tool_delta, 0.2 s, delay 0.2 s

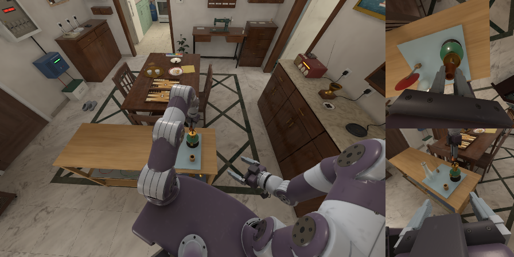R 218 620 227, -53 56 63, 75 -3 66, 94. L -6 759 581, -4 100 -5, 87 1 -50, 23. Base. Camera 1007, 0 81 59, 100 0 0

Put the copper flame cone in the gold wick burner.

R500500500 L504508513500500501477 B500500500
